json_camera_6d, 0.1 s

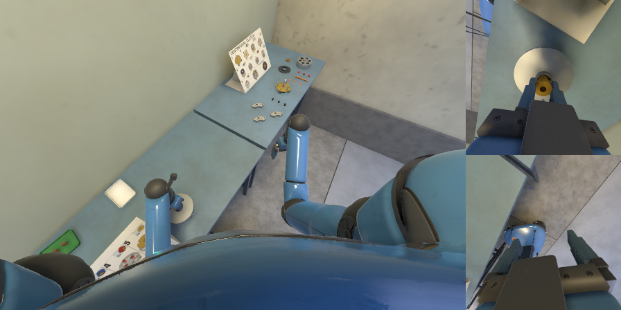R 246 -3 832, 0 50 86, 99 -14 8, 94. L -255 230 775, 0 50 86, -95 -27 16, 31. Base. Camera 895, 0 -51 -86
{"right": {"position": [0.246, -0.003, 0.832], "rotation": [-0.165, -0.851, 0.498, 0.986, -0.143, 0.083], "gripper": 0.094}, "left": {"position": [-0.255, 0.230, 0.775], "rotation": [-0.319, 0.819, -0.476, -0.948, -0.274, 0.164], "gripper": 0.031}, "base": [0.000, 0.000, 0.000]}

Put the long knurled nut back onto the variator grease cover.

{"right": {"position": [0.246, -0.003, 0.832], "rotation": [-0.165, -0.851, 0.498, 0.986, -0.143, 0.083], "gripper": 0.094}, "left": {"position": [-0.255, 0.231, 0.778], "rotation": [-0.319, 0.820, -0.476, -0.948, -0.274, 0.164], "gripper": 0.020}, "base": [0.000, 0.000, 0.000]}
